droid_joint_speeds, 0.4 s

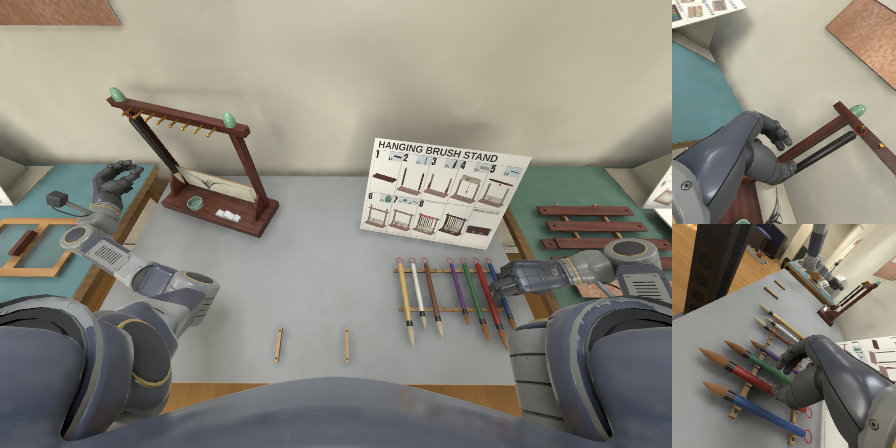R joints 100 61 -89 69 104 -104 -118, 269 -443 74, 0 19 -98, 0 98 19, 22, tips 15 28 124, 24 65 125, 7 65 125, -10 41 66, -21 39 60. L joints 38 38 33 55 70 -54 -3, 584 584 217, 89 -46 -3, -46 -89 -1, 22, tips 15 -28 125, 24 -65 125, 6 -65 126, -10 -40 66, -22 -39 60. Torso joints 567. Base. Head 0 57. Camera 102 0 674, 54 0 -84, 0 -100 0

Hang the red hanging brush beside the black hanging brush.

[0.00, -0.01, -0.01, 0.00, -0.01, 0.01, -0.01, 0.78, 0.000, 0.000, 0.000, 0.000, 0.000, 0.000, 0.000, 0.000, 0.000, 0.000, 0.000, 0.000, 0.000, 0.000, 0.000, 0.00, 0.00, 0.00, 0.00, 0.00, 0.00, 0.00, 0.77, 0.000, 0.000, 0.000, 0.000, 0.000, 0.000, 0.000, 0.000, 0.000, 0.000, 0.000, 0.000, 0.000, 0.000, 0.000, 0.000, 0.000, 0.000, 0.000, 0.00, 0.00]
